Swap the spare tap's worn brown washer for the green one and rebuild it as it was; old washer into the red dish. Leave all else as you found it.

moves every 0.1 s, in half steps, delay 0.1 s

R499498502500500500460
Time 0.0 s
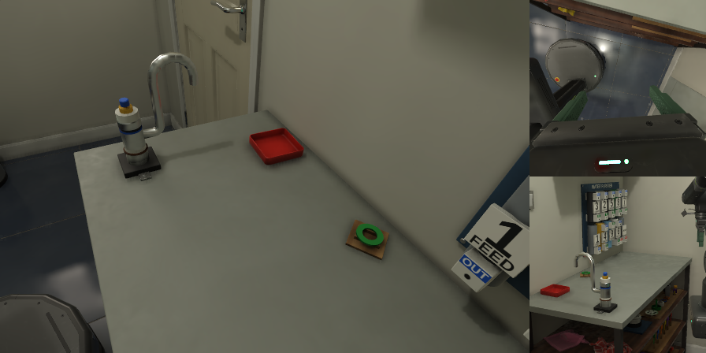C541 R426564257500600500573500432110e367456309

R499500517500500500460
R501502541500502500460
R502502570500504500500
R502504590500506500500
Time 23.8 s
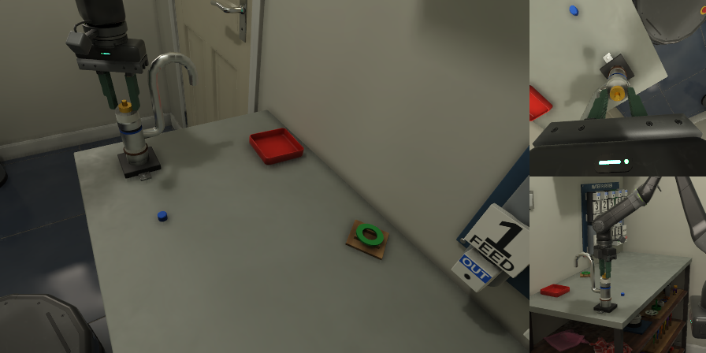C541 R434584397500600500401500510034e375464362

R498498499500566500500
R498498499500524500500
hold
hold
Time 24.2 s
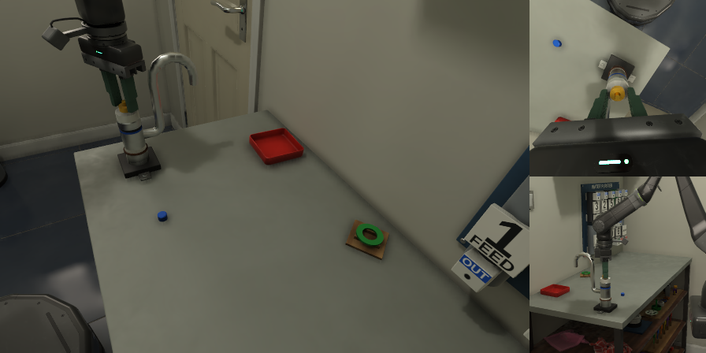C541 R434584397500600500413500549034e374463362

R498500499500500500466
R498500499500492500500
R498498499500450500500
R498498499500408500500
R498498499500390500500
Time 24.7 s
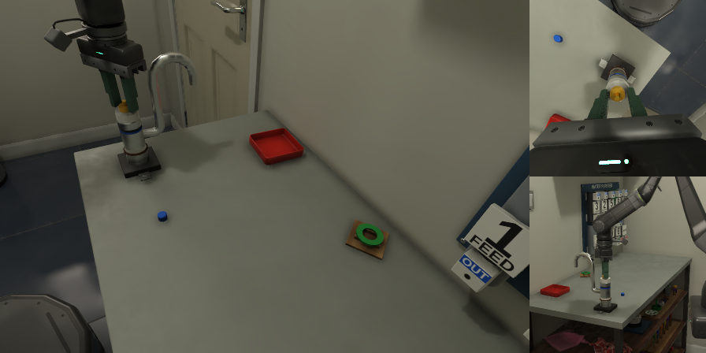C541 R434584397500600500406500534028e374464362

R498498499500386500500
R498498499500386500500
R498498499500386500500
R497498498500384500500
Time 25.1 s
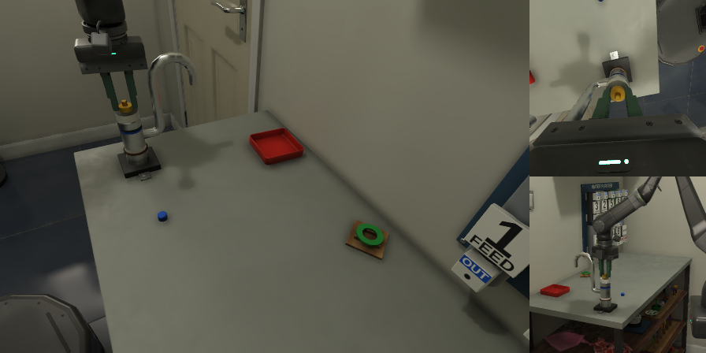C541 R434584397500600500412500452025e374463362

R497498498500384500500
R497498498500386500500
R497498498500386500500
R497498498500386500500
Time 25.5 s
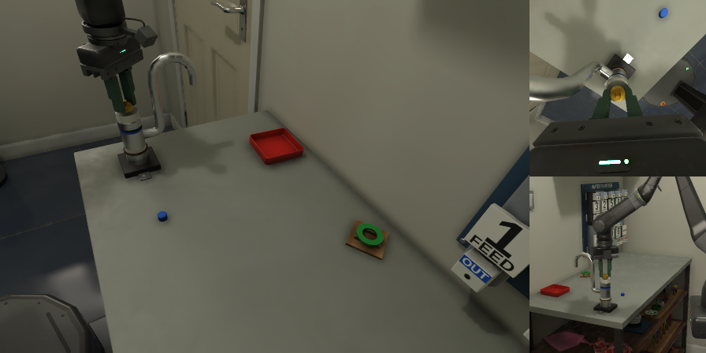C541 R435584397500600500480500402025e374463362

R497498498500386500500
R497498498500386500500
R497498498500386500500
R497498498500384500500
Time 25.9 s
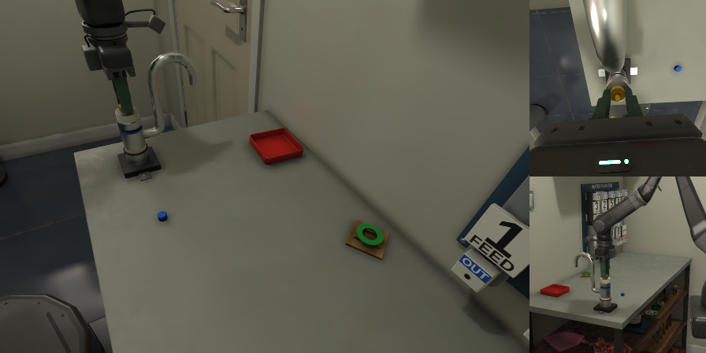C541 R434584397500600500561500421025e374463362

R497498498498384499500
R497498498498386499500
R497498498500386500500
R497498498500386500500
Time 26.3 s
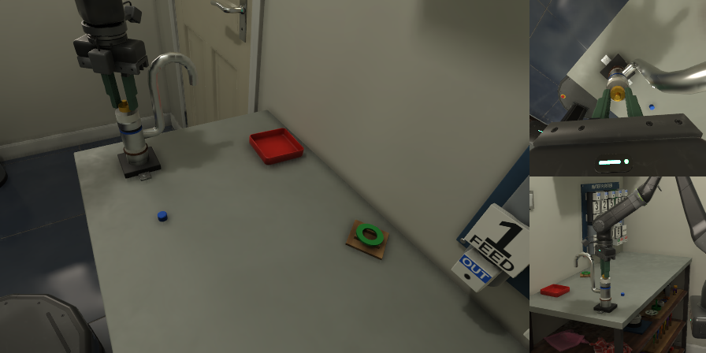C541 R434584397500600500600500496025e374463362

R497498498498386499500
R497498498498386499500
R497498498500384500500
R497498498500384500500
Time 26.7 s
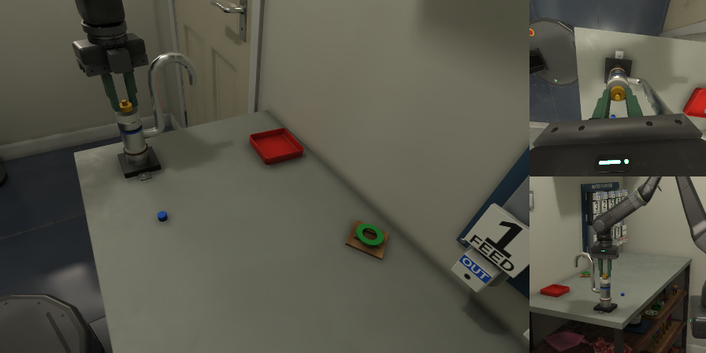C541 R434584397500600500568500573025e374463362

R497498498500394500500
R498498499500434500500
R498498499500476500500
hold
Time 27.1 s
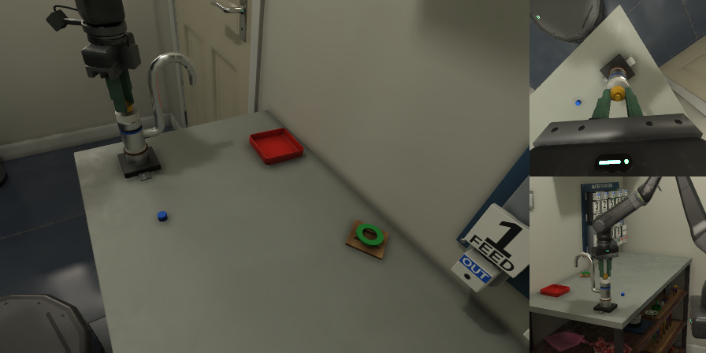C541 R434584397500600500503500600025e374463362

hold
R498498499500502500510
R498498499500510500500
R498498499500548500500
